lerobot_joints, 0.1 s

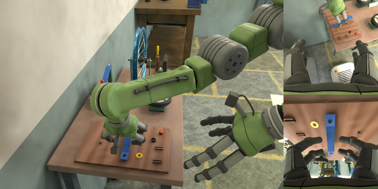R joints -33 37 21 30 23 -126 74, 558 4 822, 1 -43 -90, 100 2 0, 38, tips 18 -27 131, 18 27 131, -18 27 131, -18 -27 131. L joints -14 -64 33 143 22 -78 108, 341 134 957, 69 -17 -70, -28 -96 -5, 126, tips 18 74 147, 18 -74 147, -18 -74 147, -18 74 147. Torso joints 706. Base. Camera 420 490 1333, 14 -82 -56, -99 -17 -1
{"right_j1.pos": -33.0, "right_j2.pos": 37.0, "right_j3.pos": 20.9, "right_j4.pos": 29.6, "right_j5.pos": 22.6, "right_j6.pos": -125.6, "right_j7.pos": 74.3, "right_grip.pos": 30, "right_thumb_x.pos": 18.5, "right_thumb_y.pos": -26.8, "right_thumb_z.pos": 130.6, "right_index_x.pos": 18.4, "right_index_y.pos": 27.2, "right_index_z.pos": 130.7, "right_middle_x.pos": -18.4, "right_middle_y.pos": 26.9, "right_middle_z.pos": 130.7, "right_ring_x.pos": -18.4, "right_ring_y.pos": -27.1, "right_ring_z.pos": 130.8, "left_j1.pos": -13.9, "left_j2.pos": -64.4, "left_j3.pos": 32.9, "left_j4.pos": 142.7, "left_j5.pos": 21.9, "left_j6.pos": -77.6, "left_j7.pos": 108.0, "left_grip.pos": 100, "left_thumb_x.pos": 18.4, "left_thumb_y.pos": 74.0, "left_thumb_z.pos": 146.6, "left_index_x.pos": 18.4, "left_index_y.pos": -74.1, "left_index_z.pos": 146.5, "left_middle_x.pos": -18.4, "left_middle_y.pos": -74.1, "left_middle_z.pos": 146.5, "left_ring_x.pos": -18.4, "left_ring_y.pos": 74.1, "left_ring_z.pos": 146.5, "t1.pos": 705.8, "forward.pos": 0.0, "left.pos": 0.0, "turn_left.pos": 0.0}

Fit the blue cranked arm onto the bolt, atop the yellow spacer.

{"right_j1.pos": -32.9, "right_j2.pos": 37.0, "right_j3.pos": 20.7, "right_j4.pos": 29.8, "right_j5.pos": 22.4, "right_j6.pos": -125.0, "right_j7.pos": 73.9, "right_grip.pos": 30, "right_thumb_x.pos": 18.5, "right_thumb_y.pos": -26.8, "right_thumb_z.pos": 130.6, "right_index_x.pos": 18.4, "right_index_y.pos": 27.5, "right_index_z.pos": 130.6, "right_middle_x.pos": -18.4, "right_middle_y.pos": 27.1, "right_middle_z.pos": 130.8, "right_ring_x.pos": -18.4, "right_ring_y.pos": -27.4, "right_ring_z.pos": 131.0, "left_j1.pos": -13.7, "left_j2.pos": -64.4, "left_j3.pos": 32.9, "left_j4.pos": 142.7, "left_j5.pos": 22.0, "left_j6.pos": -77.6, "left_j7.pos": 107.9, "left_grip.pos": 100, "left_thumb_x.pos": 18.4, "left_thumb_y.pos": 74.0, "left_thumb_z.pos": 146.6, "left_index_x.pos": 18.4, "left_index_y.pos": -74.1, "left_index_z.pos": 146.5, "left_middle_x.pos": -18.4, "left_middle_y.pos": -74.1, "left_middle_z.pos": 146.5, "left_ring_x.pos": -18.4, "left_ring_y.pos": 74.1, "left_ring_z.pos": 146.5, "t1.pos": 705.8, "forward.pos": 0.0, "left.pos": -0.1, "turn_left.pos": 0.0}
